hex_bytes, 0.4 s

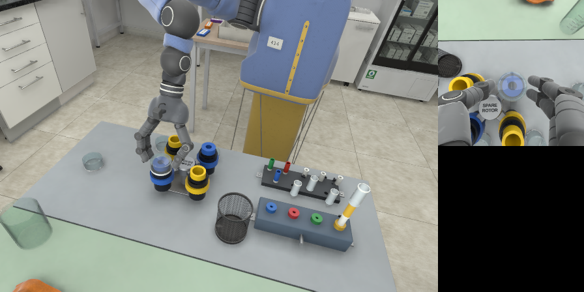R -114 521 553, -12 93 -36, -95 0 32, 64, tips 0 -43 177, 15 43 178, -15 43 178. Base. Camera 1549, 6 64 76, 100 -9 0

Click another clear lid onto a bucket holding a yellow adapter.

8B89FF5F47E98028427D38008008008007F48008007E6801800800800
